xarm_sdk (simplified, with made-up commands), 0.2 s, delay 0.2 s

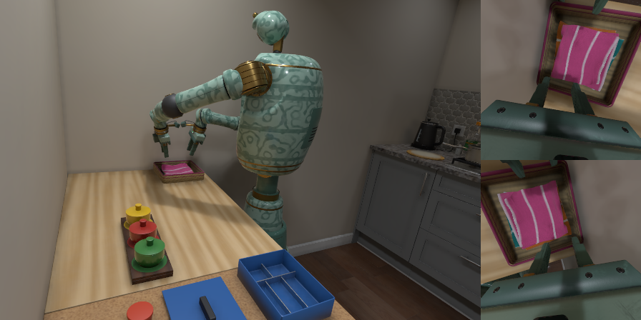R 466 -58 123, 33 2 -94, 76 -61 25, 42. L 546 54 120, 7 -32 -95, -79 56 -24, 42. Base. Camera -367 1201 537, 38 -88 -28, -90 -42 10
right.set_servo_cartesian([466.3, -58.3, 123.2, 165.1, -12.3, 54.5])
right.set_gripper_position(327)
left.set_servo_cartesian([545.8, 53.8, 119.8, -165.5, -12.2, -128.4])
left.set_gripper_position(328)
base.move(0.0, 0.0, 0.0)

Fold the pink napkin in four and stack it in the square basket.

right.set_servo_cartesian([453.5, -47.1, 141.6, 169.2, -12.0, 54.1])
left.set_servo_cartesian([533.6, 64.4, 138.2, -169.5, -12.4, -128.0])
